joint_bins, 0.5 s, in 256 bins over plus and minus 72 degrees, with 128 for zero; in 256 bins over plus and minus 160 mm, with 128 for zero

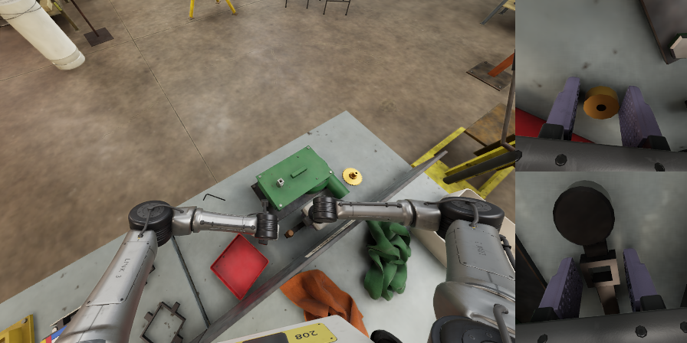R joints 43 57 -91 122 45 -71 -40, 308 -249 17, 0 0 -100, -92 -39 0, 44. L joints 55 9 -107 104 51 -80 83, 289 -51 13, 0 0 -100, -36 -93 0, 42. Torso joints 406. Base. Camera 220 -11 753, 42 -8 -90, -18 -98 0

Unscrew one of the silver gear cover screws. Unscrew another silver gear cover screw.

137 135 134 145 140 115 130 119 130 129 130 133 130 124 130 114 128 128 128 128
